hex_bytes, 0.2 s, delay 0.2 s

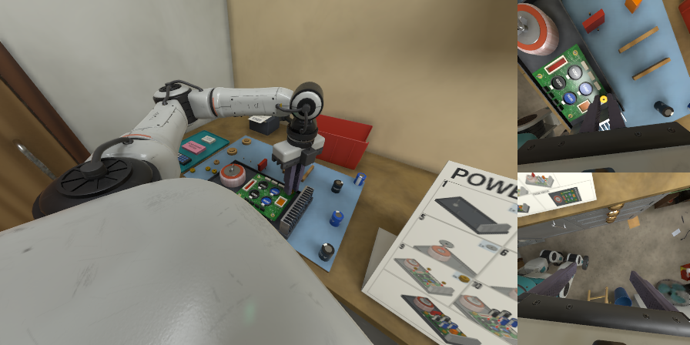R 396 223 -324, 0 100 0, 54 0 -84, 128. L 99 386 357, 0 100 0, 85 0 52, 16. Base. Head 58 42. Camera 439, 0 67 74, 100 0 0

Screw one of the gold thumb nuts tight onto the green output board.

800800800800800800000800800800803801879FF4800800800800800
